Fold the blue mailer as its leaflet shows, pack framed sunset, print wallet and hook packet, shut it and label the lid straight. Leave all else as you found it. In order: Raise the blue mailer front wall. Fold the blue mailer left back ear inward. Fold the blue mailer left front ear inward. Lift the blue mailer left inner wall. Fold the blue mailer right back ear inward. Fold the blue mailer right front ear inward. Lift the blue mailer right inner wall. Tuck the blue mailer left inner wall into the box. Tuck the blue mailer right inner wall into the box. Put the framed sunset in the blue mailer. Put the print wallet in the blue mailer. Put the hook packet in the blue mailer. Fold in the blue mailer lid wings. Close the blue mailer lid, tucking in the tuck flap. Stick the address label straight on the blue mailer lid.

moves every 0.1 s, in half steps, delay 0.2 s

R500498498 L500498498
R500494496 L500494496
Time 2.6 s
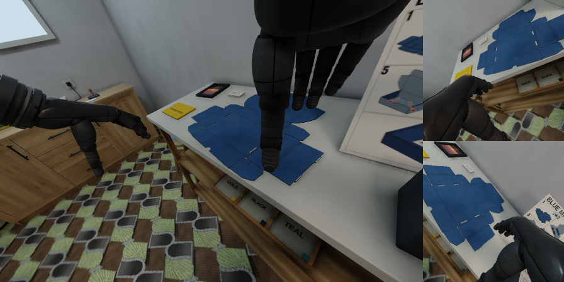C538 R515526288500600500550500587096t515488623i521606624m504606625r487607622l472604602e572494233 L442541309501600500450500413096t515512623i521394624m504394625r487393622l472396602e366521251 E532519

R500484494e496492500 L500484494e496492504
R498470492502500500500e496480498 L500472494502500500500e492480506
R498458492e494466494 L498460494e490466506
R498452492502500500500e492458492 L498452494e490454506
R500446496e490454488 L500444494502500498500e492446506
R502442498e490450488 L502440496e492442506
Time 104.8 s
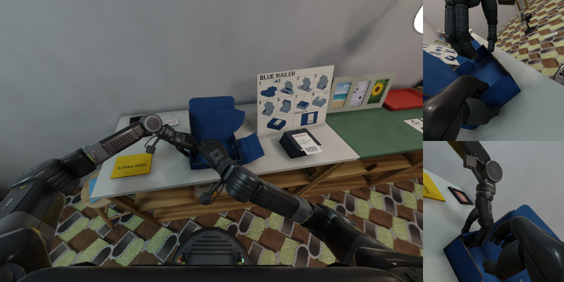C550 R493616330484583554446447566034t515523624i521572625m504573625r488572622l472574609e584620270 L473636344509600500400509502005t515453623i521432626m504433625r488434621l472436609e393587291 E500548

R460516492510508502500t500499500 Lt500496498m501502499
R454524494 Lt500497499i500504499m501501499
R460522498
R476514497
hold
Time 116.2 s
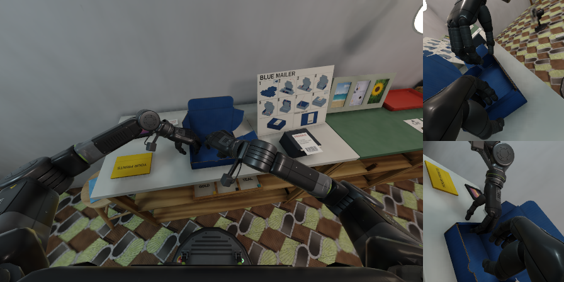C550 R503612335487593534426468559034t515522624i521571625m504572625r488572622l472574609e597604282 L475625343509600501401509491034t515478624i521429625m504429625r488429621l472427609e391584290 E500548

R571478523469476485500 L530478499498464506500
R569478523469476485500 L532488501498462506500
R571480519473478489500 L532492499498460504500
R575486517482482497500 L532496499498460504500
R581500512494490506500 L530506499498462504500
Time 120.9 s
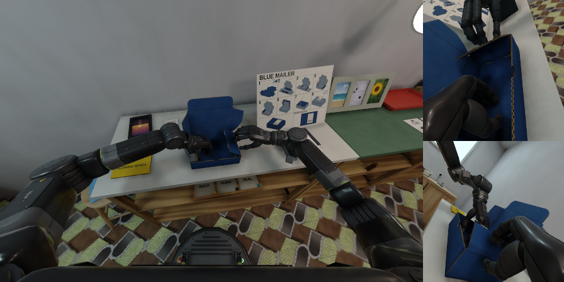C550 R528622349432573511428431511034t515522624i521570625m504572625r488572622l472574609e604606271 L489637345501600501419501442025t515472623i521434625m504430625r488428621l472427609e399589296 E500548

R490506506496482460500
R488506507498482460500
R488506507498482462500
R488508505500482462500i500499500
R490514504500484460500m500500501
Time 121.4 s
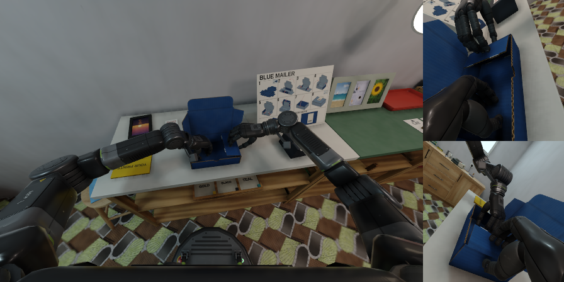C550 R526625350457590500410457499035t515522624i522573626m504571624r488572622l472574609e602598284 L490637345501600501419501442025t515472623i521433625m504430625r488428621l472427609e399589296 E500548

R490518502502488460500i499498499e486466539
R490522502502490460500m499501502
R496534502504492464500i500499500
R502552502503496470500r500499500l500499500
R506548502501498480500t500504500i500496500m500500499r500495500l500495500
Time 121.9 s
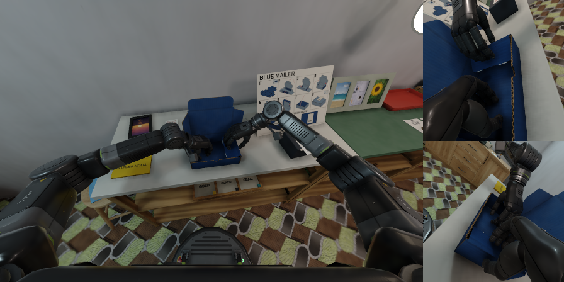C550 R525629351488599499402488487034t515522624i521571625m504572625r488572622l472574609e598590294 L490637345501600501419501442025t515472623i521433625m504430625r488428621l472427609e399589296 E500548

R506528502500500492500i500501500m501499499
R504506500500500500500t500504500i500501500r500495500l500495500
R502500500500500504500t500503500r500501500l500495500
R504500500500500504500t500503500l500495500
Rt500503500l501495500
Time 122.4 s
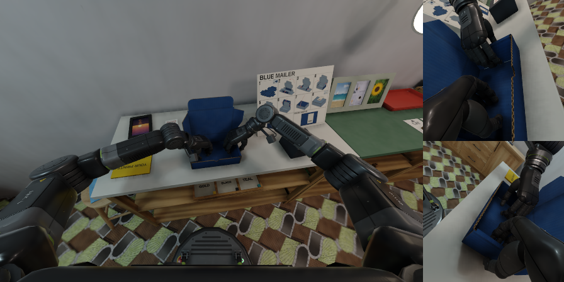C550 R526636351499600500401499486031t515526624i521572625m504572625r487568622l472568609e595590296 L490637345501600501419501442025t515471623i521433625m504430625r488428621l472427609e399589296 E500548

R504500500500500502500t500503500l501495500
Rt500503500l501500500
Rt499503500
hold
Rt500501500i500498500l500504500
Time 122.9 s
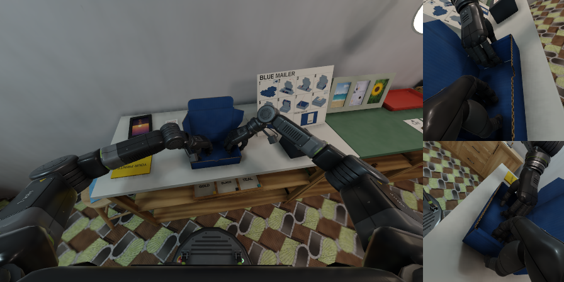C550 R527636351496600500401496485027t515530624i521572625m504572625r487570622l473565609e596590295 L490637345501600501419501442025t515471623i521433625m504430625r488428621l472427609e399589296 E500548

Rt501513496i500491498m500495499r500497499
Rt503525490i499485496m500492497r500496499
Rt504529487i499483495m500491497r500495499
Rl500499500
Rt504528488i500484496m500492498r501495499l500498500
R496496500m500492498
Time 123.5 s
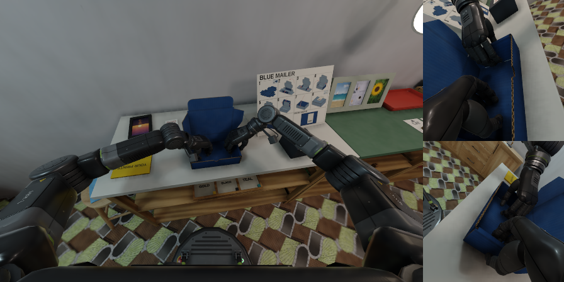C550 R527636351497600500401497486020t515534623i521569625m504570624r487568621l472568609e596590295 L490637345501600501419501442025t515472623i521433625m504430625r488428621l472427609e399589295 E500548

hold
Ri499487496r500496499
R498496500498502504500
R502496500499502512500t503528487i499487496m500494498l500498499
R506496502499500518500r500497500
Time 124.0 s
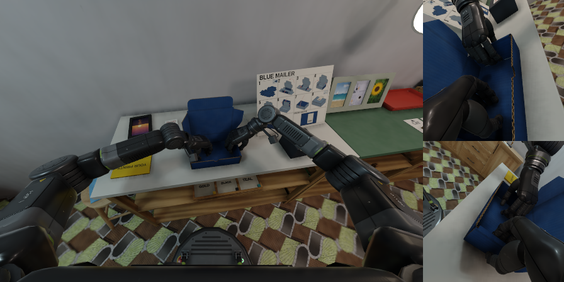C550 R527636351497600500401497486013t516537623i521565624m504565624r488565621l472567609e595590295 L489637345501600501419501442025t515472623i521434625m504431625r488428621l472427609e399589295 E500548

R506494502499500520500i500487496m500494498
R504492502499500520500t504523489i500487496m500494499r500496499l500499500
R506492502499500518500i500487496r500497499
R508490502499500518500t504522489i499486495m501494498
R512490501499500518500i499485495m501493497
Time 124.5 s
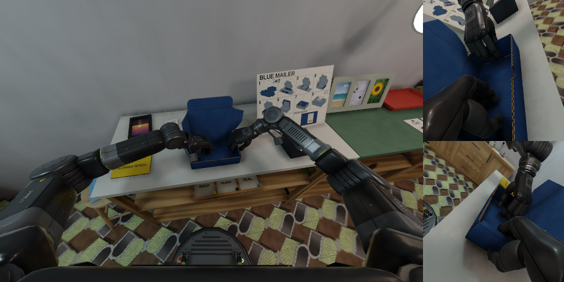C550 R529636351485599498402484486004t515543621i521562624m504563624r488563621l472565609e597592292 L489637345501600501419501442025t515472623i521434624m504431625r488428621l472427609e399589295 E500548

R512490501499500514500
R510492502500502508500m500492497
R502492502502502498500
R494494502502502490500
R488494501501502484500
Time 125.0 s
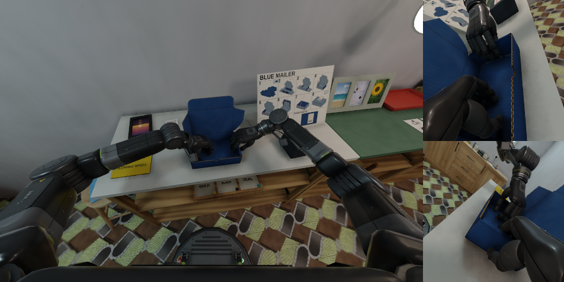C550 R530636351473596496405473486004t516544621i521562625m504563624r487564621l472566609e598594291 L490637345502600501419502442028t515473623i521432625m504429625r488428621l472427609e399589295 E500548

R486496499503502480500
R484496499503500480500
R482496499503500480500
R482496499501500484500
hold
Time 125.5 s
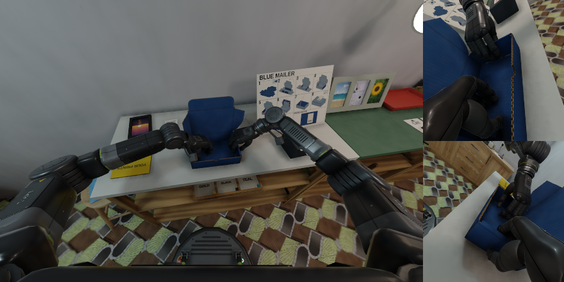C550 R529636351486599498402486486004t516542622i521561625m504561624r487562621l472564609e597592292 L489637345501600501419501441028t515474623i521432625m504430625r488428621l472427609e399589295 E500548

hold
hold
hold
Rt503525489m500493497l500499500
hold
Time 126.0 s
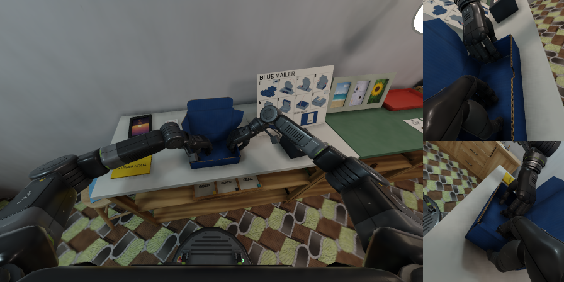C550 R528636351493600499401493486004t516542622i521560624m504561624r488562620l472564609e596591294 L489637345501600500419501442030t514476624i521432625m504430625r488428621l472427609e399589296 E500548

R496496498
hold
hold
Rt503525487m501492496r500498500
hold
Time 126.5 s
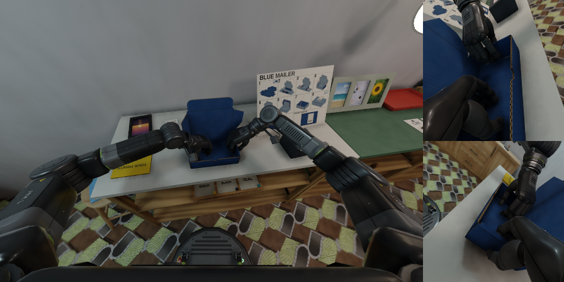C550 R528636351493600499401493486004t516542623i521560625m504561624r488562620l473563609e596591294 L489637345501600500419501442030t514476624i521432625m504430625r488428621l472427609e399589296 E500548

hold
Ri499485495r501497499
R498496498500498502500t502519491i499489496m500493497 L496498496
R498496498500494502500t502515494i499491497m500494497r500498499 L500456496
R498496500500490502500t501512495i499492497r500499500 L506418496502498500500i500498500
R500498498500486502500t501510497i500492498m500495498 L518394493506496498500t500501500i500498500
R502498496500488502500t500509497i500493498m500496498 L523414485510490498500
